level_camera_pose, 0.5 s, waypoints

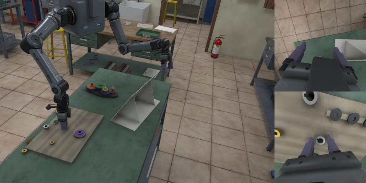R -383 994 1097, 0 100 0, -9 0 100, 43. L 311 805 1622, 27 94 -21, -61 0 -79, 94. Base. Camera 1031, 4 54 84, 100 -8 0
R404749524500600500491500600043 L578701656527594479439500421094 B500500500

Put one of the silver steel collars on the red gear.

R404747524499600500491500600000
